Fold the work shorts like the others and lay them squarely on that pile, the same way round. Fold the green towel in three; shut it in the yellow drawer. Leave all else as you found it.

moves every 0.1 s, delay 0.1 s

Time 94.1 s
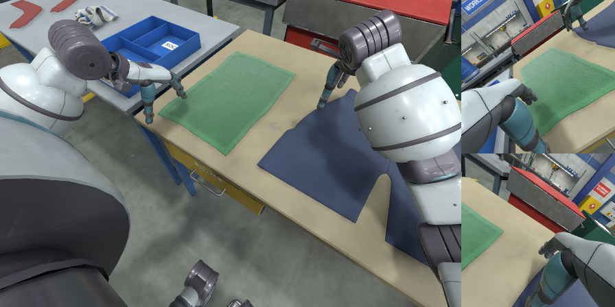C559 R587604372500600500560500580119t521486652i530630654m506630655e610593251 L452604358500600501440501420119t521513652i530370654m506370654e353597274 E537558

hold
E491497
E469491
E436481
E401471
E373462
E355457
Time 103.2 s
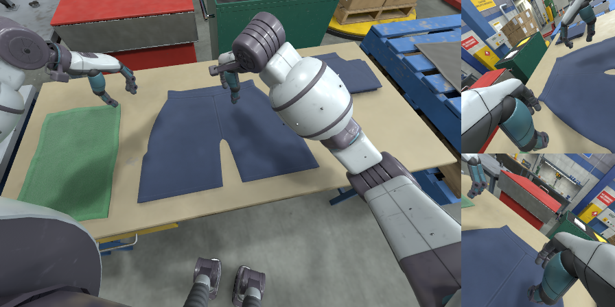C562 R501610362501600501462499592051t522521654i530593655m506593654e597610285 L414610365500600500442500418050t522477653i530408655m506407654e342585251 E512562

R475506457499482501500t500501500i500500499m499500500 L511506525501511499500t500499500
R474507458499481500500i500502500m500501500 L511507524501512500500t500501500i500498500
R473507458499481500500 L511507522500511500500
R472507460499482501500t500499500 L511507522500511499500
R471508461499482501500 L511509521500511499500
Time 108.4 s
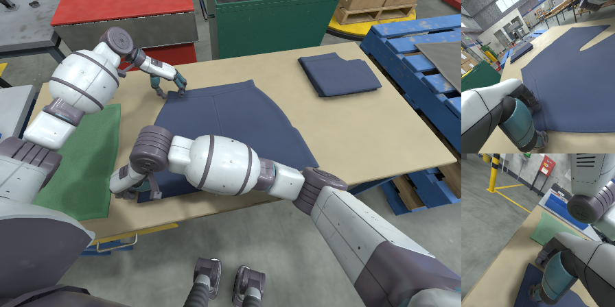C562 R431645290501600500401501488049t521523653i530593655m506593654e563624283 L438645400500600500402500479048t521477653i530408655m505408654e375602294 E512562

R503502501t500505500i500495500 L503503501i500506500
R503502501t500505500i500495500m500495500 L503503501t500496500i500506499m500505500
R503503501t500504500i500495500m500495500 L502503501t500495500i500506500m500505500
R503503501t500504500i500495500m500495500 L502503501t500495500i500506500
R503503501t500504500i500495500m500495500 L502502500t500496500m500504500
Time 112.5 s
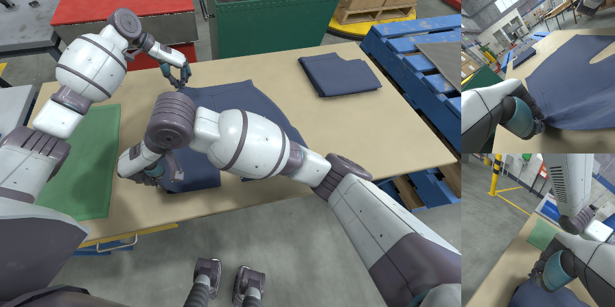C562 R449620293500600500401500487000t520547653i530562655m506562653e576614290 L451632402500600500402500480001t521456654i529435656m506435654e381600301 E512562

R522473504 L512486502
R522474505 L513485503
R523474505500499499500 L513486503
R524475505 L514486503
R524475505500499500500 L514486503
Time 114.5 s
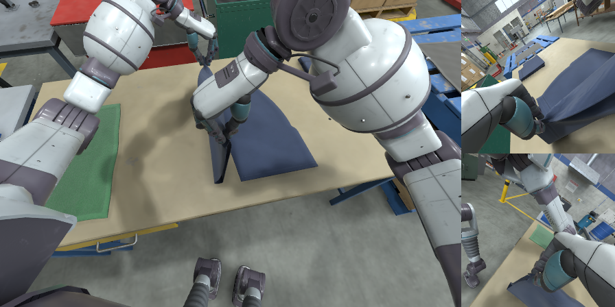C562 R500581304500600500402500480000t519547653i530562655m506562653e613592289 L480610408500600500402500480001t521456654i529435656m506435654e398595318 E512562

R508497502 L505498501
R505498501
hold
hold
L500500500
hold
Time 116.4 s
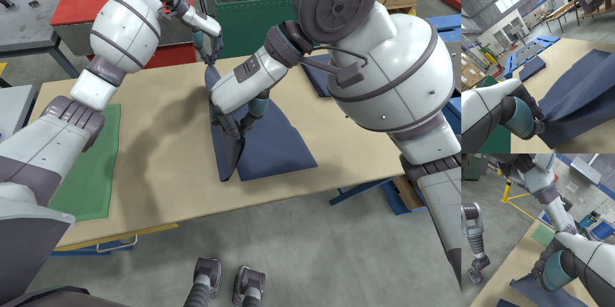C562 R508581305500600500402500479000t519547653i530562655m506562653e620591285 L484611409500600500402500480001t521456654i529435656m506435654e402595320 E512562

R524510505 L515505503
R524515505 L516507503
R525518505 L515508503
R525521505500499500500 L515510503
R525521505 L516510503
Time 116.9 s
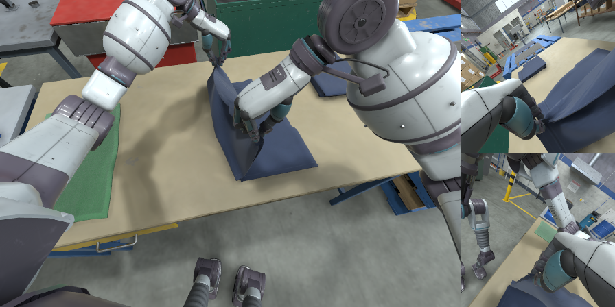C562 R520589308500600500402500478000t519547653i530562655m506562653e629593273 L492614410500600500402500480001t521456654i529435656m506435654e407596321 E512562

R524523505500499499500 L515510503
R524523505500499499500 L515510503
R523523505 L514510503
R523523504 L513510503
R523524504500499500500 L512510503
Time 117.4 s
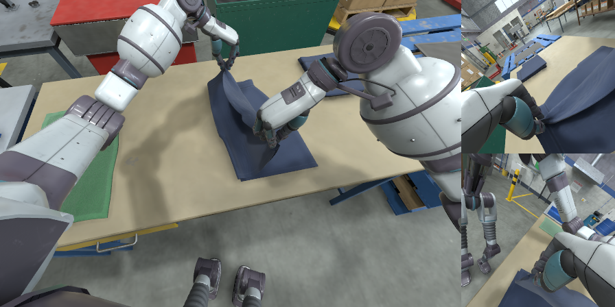C562 R532601310500600500403500477000t519547653i530562655m506562653e637596261 L499620412500600500402500480001t521456654i529435656m506435654e413598322 E512562

R523524504 L513510502
R522524505 L513510502
R522524504 L512511503
R522524505501499499500 L511511503
R522524505 L512511503
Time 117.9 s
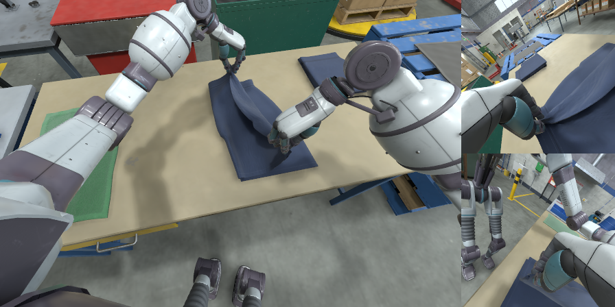C562 R544613313500600500403500475000t519547653i530561655m506562653e642597250 L505625413500600500402500480001t521456654i529435656m506435654e418599323 E512562

R522524504500499500500 L512511502
R522525504500499500500 L511512502
R523525504 L511513502
R522524505 L512513502
R522523505 L512514502
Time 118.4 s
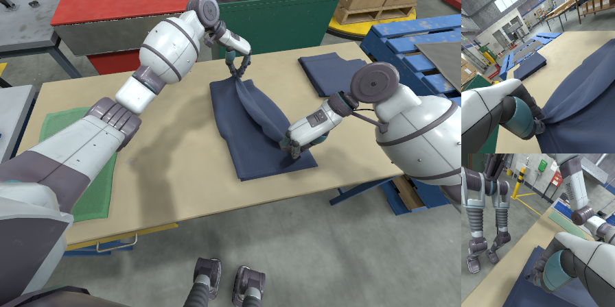C562 R555625315500600500403500474000t519547653i530561655m506562653e645597241 L511631414500600500402500480001t521456654i529435656m506435654e423601323 E512562

R522523504500499500500 L511514503
R521522504 L511513502
R519520504 L510511502
R517517503500500499500 L508511502
R515515502500499499500 L507510502
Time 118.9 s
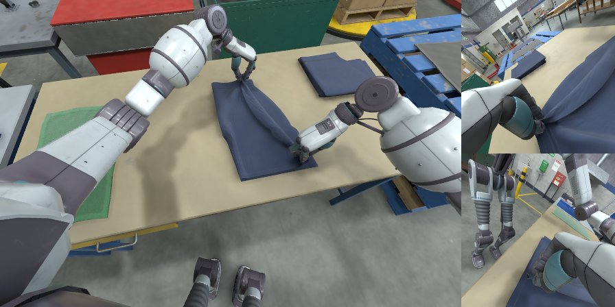C562 R565636317500600500404499473000t519547653i530561655m506562653e647597236 L516638415500600500402500480001t521456654i529435656m506435654e428602324 E512562

R512513502 L506508501
R509510502 L505506501
R505506501 L503504501
R503503501
R501501500 L500501500
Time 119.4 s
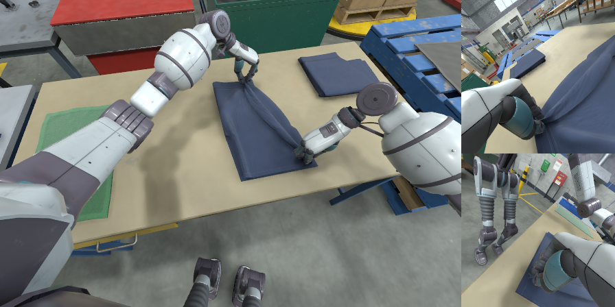C562 R569641318500600500404500472000t519547653i530561655m506562653e648597234 L519641416500600500402500480001t521456654i529435656m506435654e430603324 E512562

hold
hold
R501501500t505528488i499482492m500495497 L501501501t504469487i500520491m500506496
R501502499t503506497i500504500m500512501 L501502501t501491495i501499498m500490500
R501503499t502478501i501525502m500530503 L501502500t500519500i502475500m500474501
R501502499t503468501i501536500m500534502 L500502500t500530500i502469499m500470501
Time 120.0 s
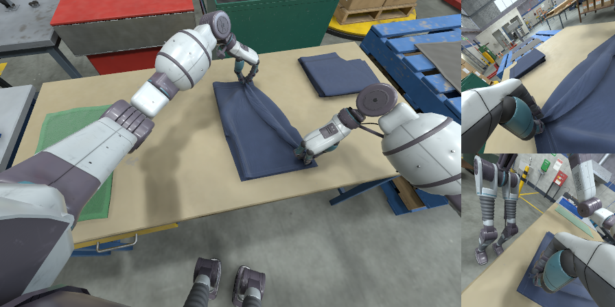C562 R569641318500600500404500472004t520546652i529568655m506573654e648597234 L519641416500600500402500480008t521455652i529429655m506425654e430603323 E512562

R501502500t502467501i500533499m500524500 L501502500t500533501i501470499m500477501
R501502500t500484499m500513498 L501503500t500517500i500484499m500487500
Rt500496499i500506499m500505499 Lt500504500i500495500
hold
Lt500498500
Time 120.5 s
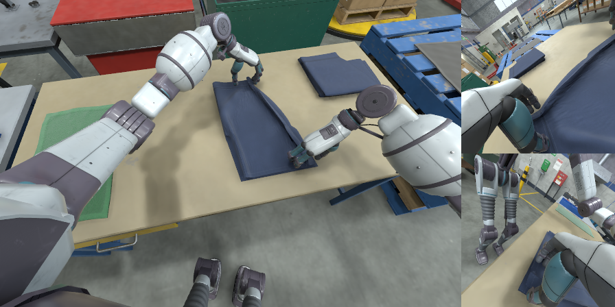C562 R570642317500600500404500472063t521516653i530600654m506599654e648598233 L519642416500600500402500480064t521484654i530400655m506401655e430603323 E512562

R500500499
hold
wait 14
R501500501 L501500500
R503500501 L503500501
R506500501 L506500501
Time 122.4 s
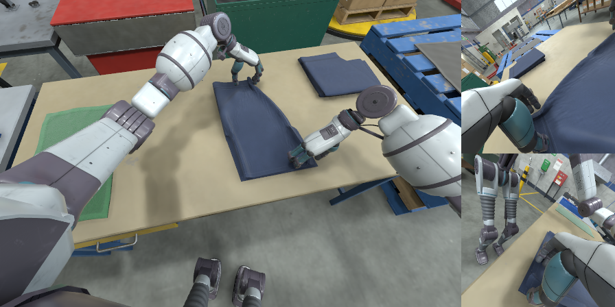C562 R570642317500600500404500472063t521516653i530600654m506599654e648597233 L519642416500600500402500480062t521483653i530400655m506400655e431603323 E512562

R510501501 L510500502
R514501502 L514500502
R517501503 L517500503
R519501504 L519501503
R520501504 L520501503
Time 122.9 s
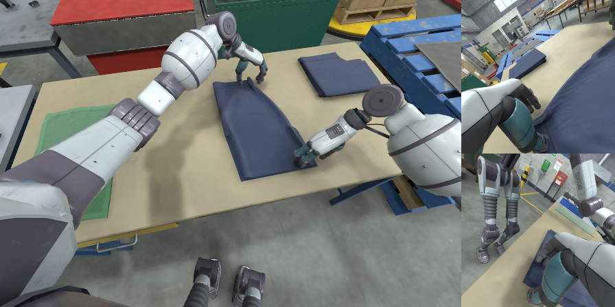C562 R576642318500600500404500472063t521516653i530600654m506599654e650595232 L525642417500600500402500480062t521483653i530400655m506400655e437602325 E512562

R521500504 L522500504
R522500504 L521499504
R522500504 L523498504
R522500504 L521499503
R520497504 L521497503
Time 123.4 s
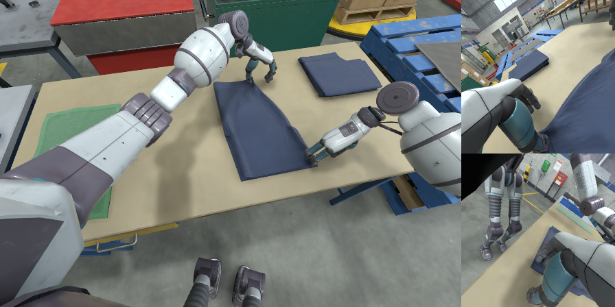C562 R587643320500600500404500472063t521516653i530600654m506599654e652593230 L536642419500600500402500480063t521483654i530400655m506400655e446599328 E512562

R519495504 L519495503
R517491504 L519490501
R515486504 L517485500
R513483505 L512482498
R510483505 L507482497
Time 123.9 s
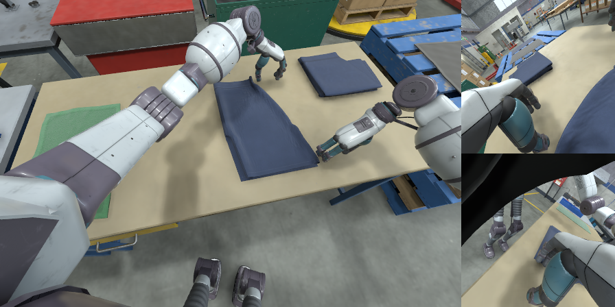C562 R596638322500600500404500472063t521516653i530600654m506599654e654589230 L545638420500600500402500480063t521483654i530400655m506400655e453596330 E512562

R507483506 L503484494e495495503
R506482507 L502483494e494496503
R505482507 L501483493
R503484507 L502485493
R502485507 L501486494
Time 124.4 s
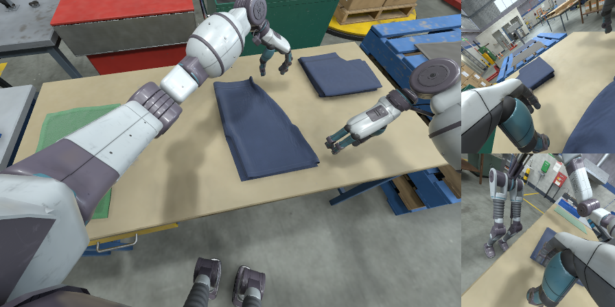C562 R599629325500600500404500472063t521516653i530600654m506599654e655587233 L547629416500600500402500480063t521483654i530400655m506400655e451595331 E512562

R501488505 L501488495
R501492504 L500493496
R500495503 L501496498
R500498501 L500498499
hold
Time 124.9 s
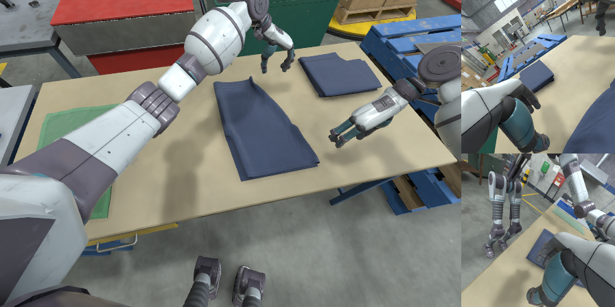C562 R600625328500600500404500472063t521516653i530600654m506599654e654586235 L548625415500600500402500480063t521483654i530400655m506400655e450594331 E512562

hold
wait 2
B500499501
B500496502
B501492504
B502489505
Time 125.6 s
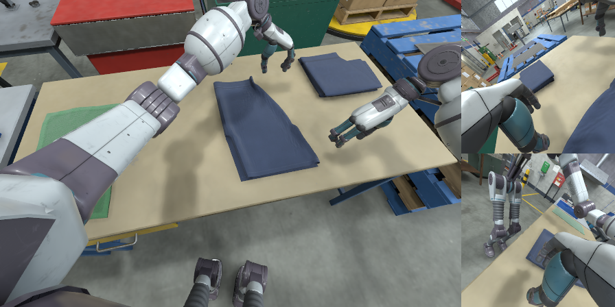C562 R600624328500600500404500472063t521516653i530600654m506599654e655586235 L548625414500600500402500480063t521483654i530400655m506400655e450594331 E512562

B502486507
B502483508
B503479510
B503477512
B504474513
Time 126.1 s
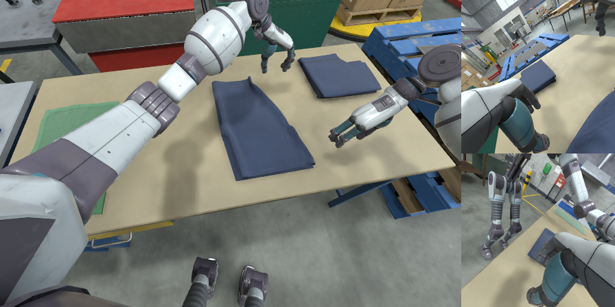C562 R600624328500600500404500472063t521516653i530600654m506599654e656586236 L548625414500600500402500480063t521483654i530400655m506400655e451594331 E512562

B504472514
B505469515
B505467516
B505465517
B505463518
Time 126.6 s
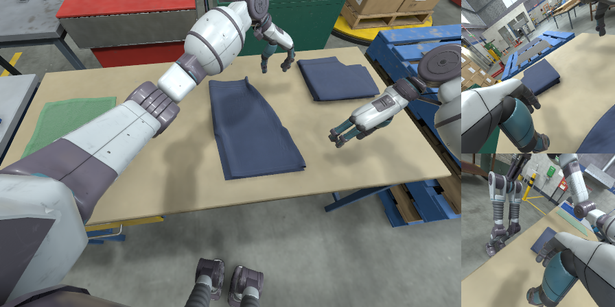C562 R600625328500600500404500472063t521516653i530600654m506599654e656586236 L548625414500600500402500480063t521483654i530400655m506400655e451594330 E512562

B505462519
B506461520
B506459521
B506458521
B506458521
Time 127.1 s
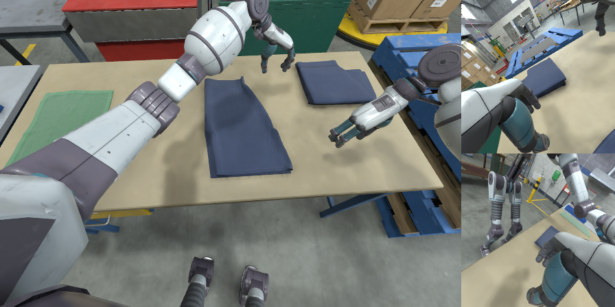C562 R600625328500600500404500472063t521516653i530600654m506599654e656586236 L548625414500600500402500480063t521483654i530400655m506400655e451594330 E512562

B506458521
B506457521
B506457521
B507458521
B507459521
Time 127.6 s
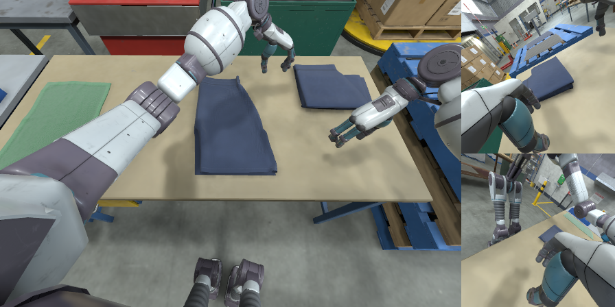C562 R600625328500600500404500472063t521516653i530600654m506599654e656586236 L548625414500600500402500480063t521483654i530400655m506400655e451594330 E512562

B506460520
B505461519
B505462519
B505463518
B505465517
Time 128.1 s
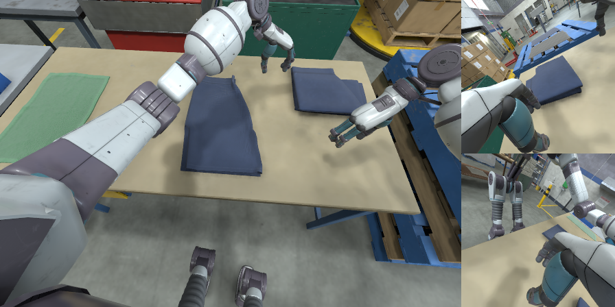C562 R600625328500600500404500472063t521516653i530600654m506599654e656586236 L548625414500600500402500480063t521483654i530400655m506400655e451594331 E512562

B505468516
B505470515
B504472514
B503475512
B503478511
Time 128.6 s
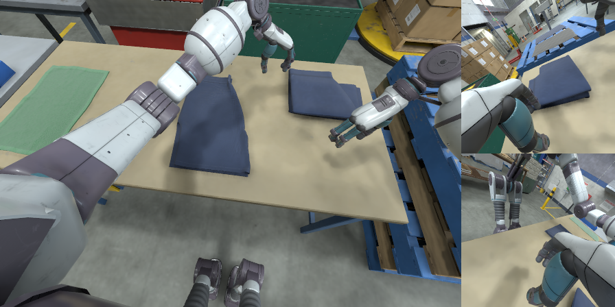C562 R600625328500600500404500472063t521516653i530600654m506599654e655586235 L548625414500600500402500480063t521483654i530400655m506400655e450594330 E512562

L500500500 B503481510
B502483509
B502486507
B501490505
B501493503
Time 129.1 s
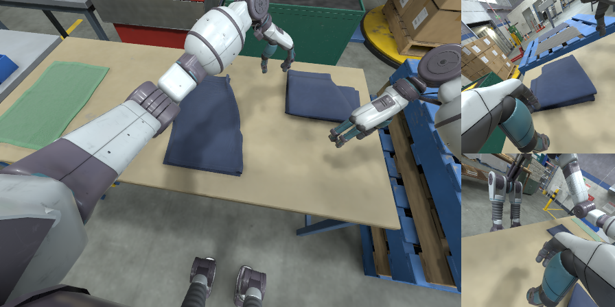C562 R600625328500600500404500472063t521516653i530600654m506599654e654586235 L548625414500600500402500480063t521483654i530400655m506400655e450594331 E512562

hold
hold
hold
E498499
E483494
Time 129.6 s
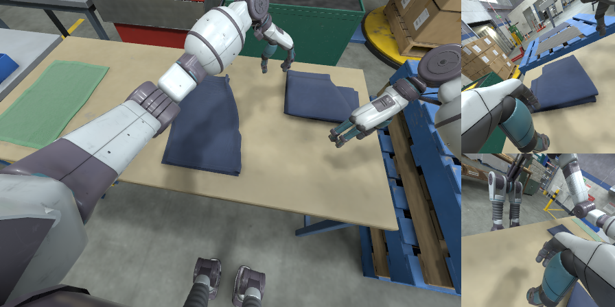C562 R600625328500600500404500472063t521516653i530600654m506599654e654586235 L548625414500600500402500480063t521483654i530400655m506400655e450594331 E512562

E462487
E448483
E455485
hold
hold
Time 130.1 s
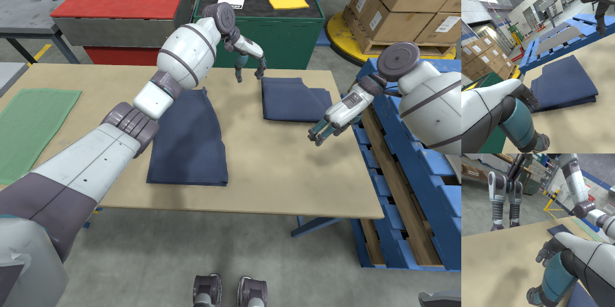C559 R581626342500600500411500455063t521516653i530600654m506599654e651587261 L514626419500600500407500463063t521483654i530400655m506400655e433596319 E502559

hold
hold
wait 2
R499500500500501500500 L499500499t500501500
R497500500t500497500i500503500m500503500 L497500498500499500500t500504500i500496500m500496500
R493499501500503500500t500493500i500507500m500507500 L494499496500498500500t500508500i500493500m500492500
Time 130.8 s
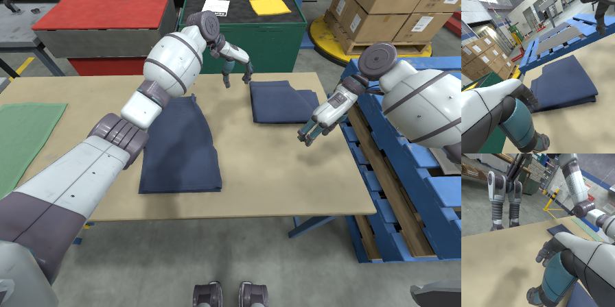C558 R577626344500600500411500454063t521516653i530600654m506600654e650587265 L508626418500600500408500460064t521484654i530400655m506400655e430596316 E500558

R489498501500505500500t500490500i500510500m500510500 L491499494500497500500t500510500i500490500m500490500
R484498501500508500500m500508500 L488498490500496500500
R480498502500510500500t500495500 L484499488500494500500
R476497502500512500500 L480497486500493500500
R473497503500514500500 L478497484499492500500
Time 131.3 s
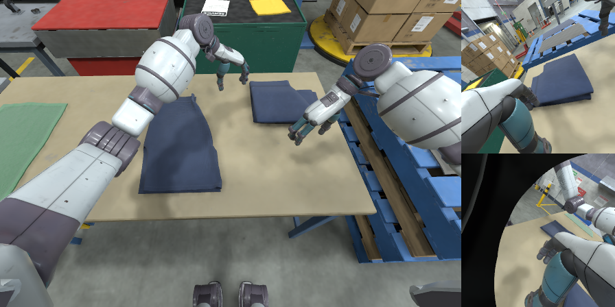C558 R569625345501600499406500467083t521506653i530610654m506610654e648589265 L502625413500600501412500452083t521494654i530390655m506390655e422600312 E500558

R469497503501516501500 L475497481499491500500
R468497503501517501500 L473498480500491500500
R466497503501517501500 L472498479500490500500
R465498503500518500500 L472498479499490500500
R464499503500518500500 L471498478499490500500
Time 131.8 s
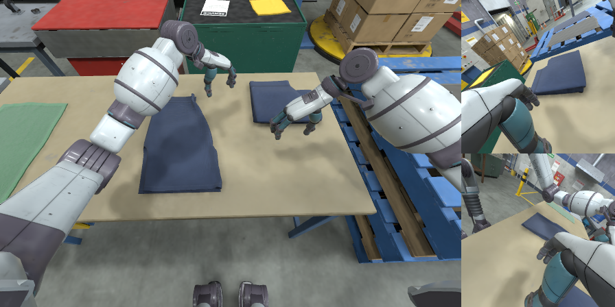C558 R553624347500600500400500496084t521506653i530610654m506610654e645594267 L489624403500600500421501439084t521494654i530390655m506390655e408607302 E500558

R465499503501518500500 L471500478499490500500
R464499503501518501500 L471500478500490501500
R465500503501519501500 L472500478500490501500
R465501503500519501500 L472501478499489500500
R465502503501518500500 L472502478499489500500
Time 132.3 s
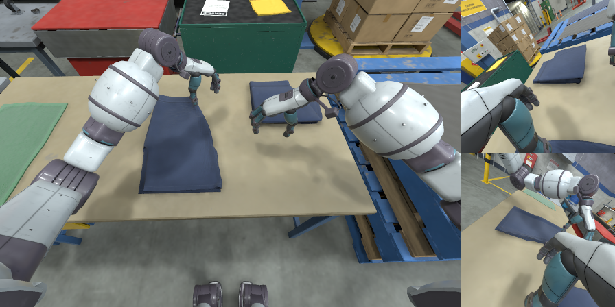C558 R535624349500600499404500528084t521506653i530610654m506610654e639600270 L474624392500600501434501425084t521494654i530390655m506390655e394611289 E500558

R465503504501518500500 L473503479499489500500
R465504503501518500500 L473504479500490500500
R465505503500518500500 L473505478499490500500
R465505503501518500500 L473505478499490501500
R466506504501519500500 L474506478499489501500
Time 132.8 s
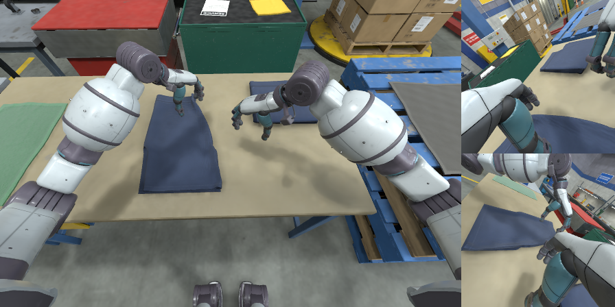C558 R517625351500600499418500557084t521506653i530610654m506610654e627608276 L461625381500600500448500414084t521494654i530390655m506390655e383614276 E500558

R466508504501519500500 L474508478500489500500
R466509503500518499500 L474509478500489500500
R466510503500518499500 L474510478500489500500
R467510504501518499500 L474511478499489501500
R467511503501518500500 L475511478499489500500
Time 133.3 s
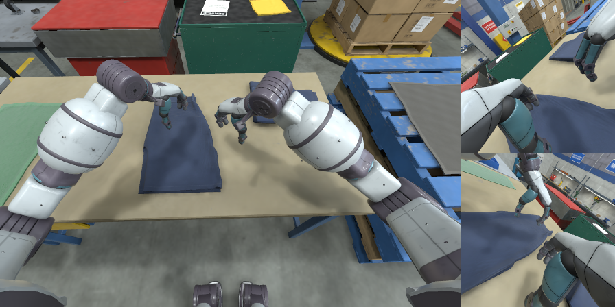C558 R500630353500600499440501580084t521506653i530610654m506610654e609619280 L448630370500600500466500406084t521494654i530390655m506390655e374616260 E500558

R468511503501518500500 L475511478500489500500
R469512503500517499500 L477511478500490500500
R471512503500516499500e462512506 L478511480500491501500
R473511503501515499500 L480510483499491501500
R477510503501513499500 L483510484499492500500
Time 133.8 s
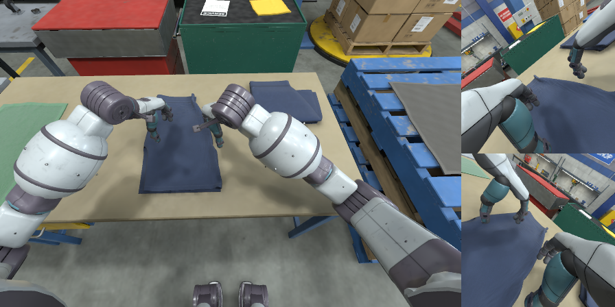C558 R485635355499600500467500594084t521506653i530610654m506610654e590626283 L436635360500600500483500401084t521494654i530390655m506390655e367616246 E500558

R480509502501511499500 L485508486500493500500
R484507502500509499500 L488506489500495500500
R487505501500507499500 L491505492500496501500
R492503501500504500500 L494504495
R496502501500502500500 L497503497499498500500
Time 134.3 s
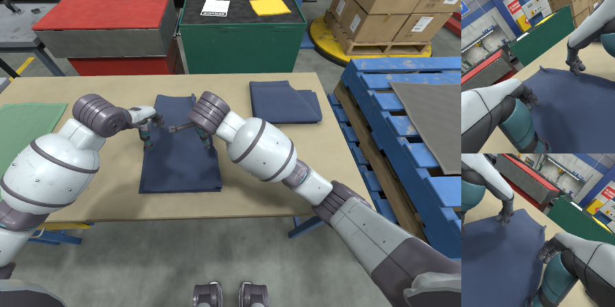C558 R478638356500600500481500598084t521506653i530610654m506610654e579629284 L430638355500600500492500400084t521494654i530390655m506390655e364615238 E500558

R499501500
hold
L500500500
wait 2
R500502500 L500501500
R500504500 L500503500
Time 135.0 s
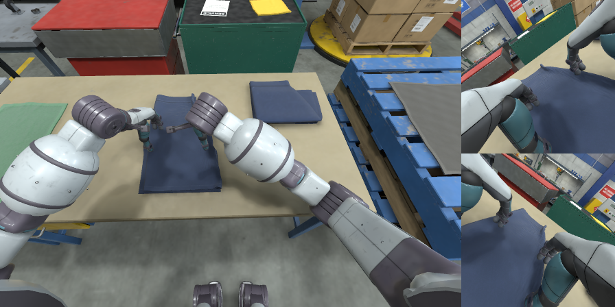C558 R477638356500600500481500598084t521506653i530610654m506610654e578630283 L430638354500600500493500400084t521494654i530390655m506390655e364615238 E500558

R500507500 L500507500
R500509500 L500510500
R500511500 L500511500
R500512500 L500511500
R500512500 L500512500
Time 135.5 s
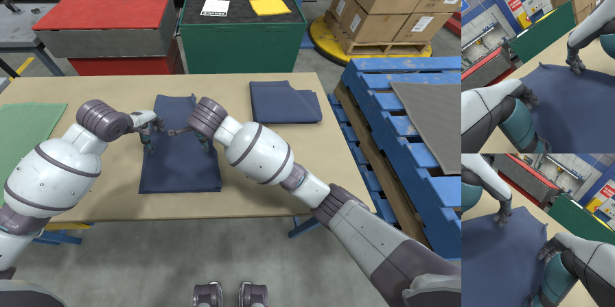C558 R477643356500600500481500598084t521506653i530610654m506610654e578631281 L430643354500600500493500400084t521494654i530390655m506390655e365617236 E500558

R500511500 L500512499
R500508500 L500508499
R500505500e503500500 L500505500
Re503499501
hold
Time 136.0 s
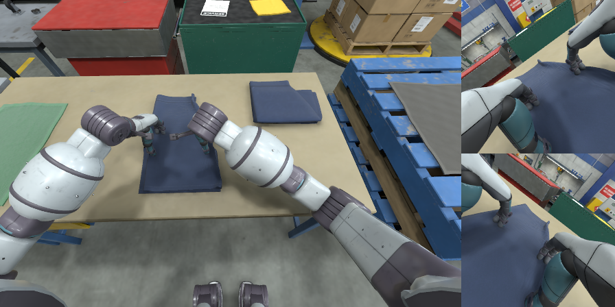C558 R477646356500600500481500598084t521506653i530610654m505610654e579631281 L430646355500600500493500400084t521494654i530390655m506390654e365618235 E500558

hold
Rt500503500i500497500m500498500 Lt500499500i500501500m500502500
Rt500506500i500494500m500495500 Lt500496500i500504500m500505500
Rt500510500i500490500m500491500 Lt500492500i500508500m500509500
Rt500512500i500488500m500489500 Lt500489500i500510500m500511500
Rt500512500i500487500m500488500 Lt500490500i500511500m500512500
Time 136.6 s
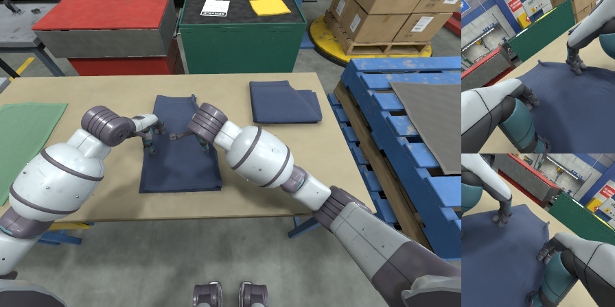C558 R477646356500600500481500598069t521513653i530602654m505603654e579631281 L430646355500600500493500400071t521488654i530396655m505396654e365618235 E500558

Rt500511500i500490500m500489500 L500502500t500490500i500511500m500512500
Ri500495500m500496500 Lt500491500i500505500m500505500
Rt500502500i500496500m500496500 Li500505500m500505500
Rt500503500 Lt500497500i500505500
Rt501504500i500497500m500499500 Lt500501500i500501500m501500500
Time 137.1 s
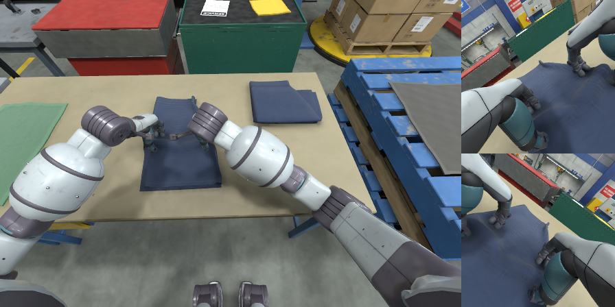C558 R477646356500600500481500598052t521521653i530594654m506593654e579631281 L430646354500600500492500400052t521478654i530405655m506407654e365618235 E500558

Rt501517497i500489498m500495499 Lt501489498i499509499m500504499
Rt502529493i499481496m501491498 Lt502476495i499516497m500508498
Rt502525494m501490498 Lt502471493i499520496m500510498
Rt501511498i500491499m500494500 Lt501482496i500514497m500508499
Rt500497502i500499501m500497501 Lt500497500i500505499
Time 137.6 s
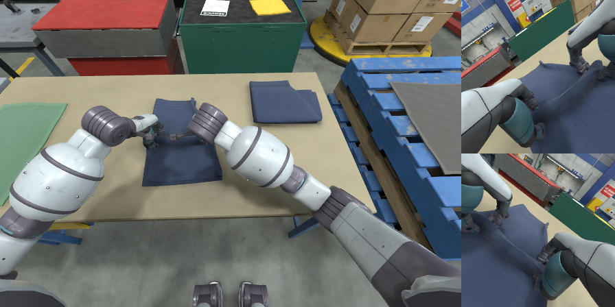C558 R477646356500600500481500598013t523547648i529577651m506583652e579631280 L430646354500600500492500400015t523454648i529421652m506416652e365618235 E500558

Rt499493503i500502502 Lt499505503i500500501m500502501
Rt499493503m500498501 Lt499507503i500499501
Rt499494502 Lt499506502i500499501
Lm500502501
Rt500497501i500501501 Lt500504501i500499501
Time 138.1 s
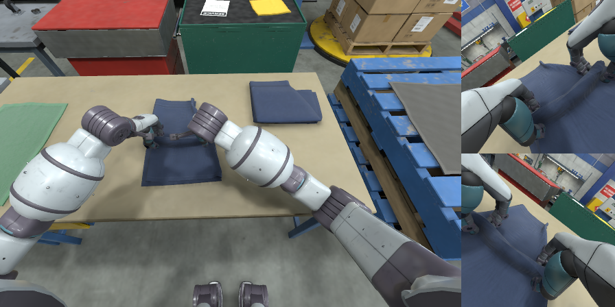C558 R477646356500600500481500598021t522538652i529578653m506582654e579631281 L430646354500600500492500400022t522462652i530420653m506418654e365618235 E500558

R500502500t500497501i500502501
Rt500497501 Lt500503501
Rt500497501
hold
hold
Lt500501500i500499501
Rm500499501
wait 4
Rt500505499i500497500m500497499 Lt500494499i500503499m500503499
Rt501516496i500490498m500493498 Lt501483496i500510497m500507498
Rt503527491i500483494m500490496 Lt503473491i500517494m500510496
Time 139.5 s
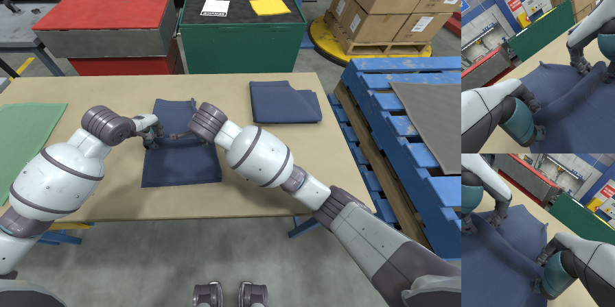C558 R477646356500600500481500598016t522540652i529576654m506579654e579631281 L430646354500600500492500400018t522460652i530423654m506421654e365618235 E500558

Rt503527490i500483494m500490497 Lt503473490i500517494m500510497
Ri500485494m500492497 Li500515495m501509498
Rt502520492 Lm501507498
Rt502521492m500493498 Lt501480492i499516494m501508497
Ri499484495m500492498 Li499517494m500508497
Rt502522491 Lt502479492i499518494m500509497
Ri500482494m501491497
Rt502524490i500482493m501491496 Lt502478492i500519493m500509497
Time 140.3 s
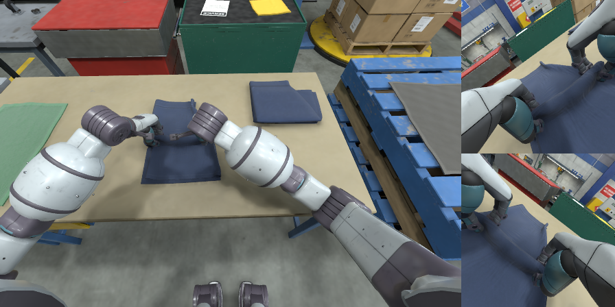C558 R477646356500600500481500598004t523548651i530571653m506573653e579631281 L430646355500600500492500400004t523451650i529426654m506427653e365618235 E500558

Ri500482493 Lm500510496
Rm500491496 Lt502477491i500520493
Li499520492m501510496
Ri499482493 Lt502476490
Li499520492m501510496
Rt502525490
Rm500491497 Li499521492
R500499500 L499500500
R500494500i499481493 L499496500m501511496
R500486500m501490496 L499487500
